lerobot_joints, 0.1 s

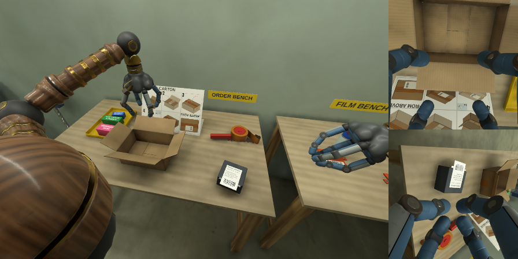R joints 56 77 -71 101 121 -90 -16, 618 -173 304, -24 67 -70, 49 71 50, 19, tips 0 -19 179, 20 0 179, 0 20 179, -20 0 179. L joints 81 87 -71 104 92 -109 -2, 567 560 306, 0 0 -100, -91 42 0, 100, tips 0 60 179, 59 0 179, 0 -60 179, -60 0 179. Torso joints 262. Base. Head 28 41. Camera 110 37 735, 66 36 -66, 47 -88 0
{"right_j1.pos": 55.9, "right_j2.pos": 76.6, "right_j3.pos": -71.3, "right_j4.pos": 100.6, "right_j5.pos": 120.8, "right_j6.pos": -90.5, "right_j7.pos": -16.5, "right_grip.pos": 10, "right_thumb_x.pos": 0.0, "right_thumb_y.pos": -19.4, "right_thumb_z.pos": 178.7, "right_index_x.pos": 19.6, "right_index_y.pos": -0.2, "right_index_z.pos": 178.7, "right_middle_x.pos": 0.3, "right_middle_y.pos": 19.5, "right_middle_z.pos": 178.5, "right_ring_x.pos": -19.6, "right_ring_y.pos": -0.2, "right_ring_z.pos": 178.7, "left_j1.pos": 81.0, "left_j2.pos": 87.1, "left_j3.pos": -70.7, "left_j4.pos": 104.3, "left_j5.pos": 91.8, "left_j6.pos": -109.3, "left_j7.pos": -1.7, "left_grip.pos": 51, "left_thumb_x.pos": 0.0, "left_thumb_y.pos": 59.8, "left_thumb_z.pos": 179.1, "left_index_x.pos": 59.5, "left_index_y.pos": 0.0, "left_index_z.pos": 178.8, "left_middle_x.pos": 0.0, "left_middle_y.pos": -59.7, "left_middle_z.pos": 178.8, "left_ring_x.pos": -59.7, "left_ring_y.pos": 0.0, "left_ring_z.pos": 178.8, "t1.pos": 262.3, "forward.pos": 0.0, "left.pos": 0.0, "turn_left.pos": 0.0, "pan.pos": 28.2, "tilt.pos": 41.1}

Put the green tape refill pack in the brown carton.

{"right_j1.pos": 55.8, "right_j2.pos": 76.6, "right_j3.pos": -71.3, "right_j4.pos": 100.6, "right_j5.pos": 120.8, "right_j6.pos": -90.5, "right_j7.pos": -16.5, "right_grip.pos": 10, "right_thumb_x.pos": 0.0, "right_thumb_y.pos": -19.6, "right_thumb_z.pos": 178.8, "right_index_x.pos": 20.0, "right_index_y.pos": 0.0, "right_index_z.pos": 179.3, "right_middle_x.pos": 0.3, "right_middle_y.pos": 19.8, "right_middle_z.pos": 178.6, "right_ring_x.pos": -20.0, "right_ring_y.pos": 0.0, "right_ring_z.pos": 179.3, "left_j1.pos": 81.0, "left_j2.pos": 87.0, "left_j3.pos": -70.7, "left_j4.pos": 104.3, "left_j5.pos": 91.9, "left_j6.pos": -109.3, "left_j7.pos": -1.8, "left_grip.pos": 51, "left_thumb_x.pos": 0.0, "left_thumb_y.pos": 59.8, "left_thumb_z.pos": 179.2, "left_index_x.pos": 59.8, "left_index_y.pos": 0.0, "left_index_z.pos": 178.8, "left_middle_x.pos": 0.0, "left_middle_y.pos": -60.0, "left_middle_z.pos": 178.9, "left_ring_x.pos": -60.0, "left_ring_y.pos": 0.0, "left_ring_z.pos": 178.9, "t1.pos": 262.3, "forward.pos": -3.9, "left.pos": 36.1, "turn_left.pos": -0.3, "pan.pos": 28.2, "tilt.pos": 41.1}
